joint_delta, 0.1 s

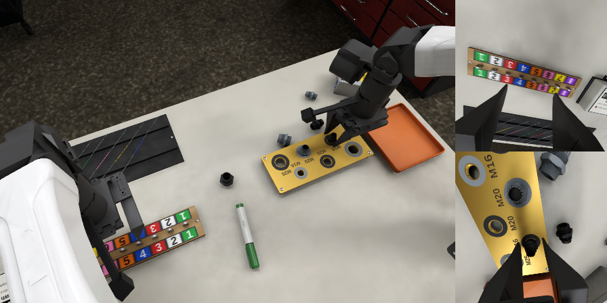R joints 15 22 99 59 90 113, 413 -164 34, 0 1 -100, 99 -15 0, 36. L joints -6 29 69 81 93 -9, 415 351 115, 1 5 -100, 5 100 5, 75. Camera 241 217 612, 42 -23 -88, -52 -85 -3

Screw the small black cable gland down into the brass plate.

R500503493505500436500
